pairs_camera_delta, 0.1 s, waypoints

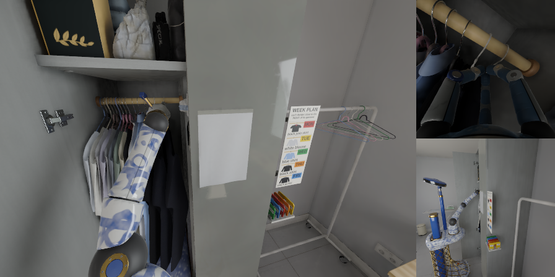R -229 -131 655, -27 -34 90, 96 -10 25, 5, tips 0 -10 147, 9 5 146, -9 5 146. Base. Head -24 19. Camera 1659, 0 -95 -32

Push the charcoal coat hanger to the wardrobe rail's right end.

position x=-5 y=-1 z=+38 rotation rx=+2.2 ry=-0.9 rz=+0.7 grip=-1 thumb thumb_x=+0 thumb_y=+0 thumb_z=+0 index index_x=+0 index_y=+1 index_z=+1 middle middle_x=+0 middle_y=+0 middle_z=+0 | base forward=+0 left=+0 turn_left=+0.0 | head pan=+0.5 tilt=-0.2
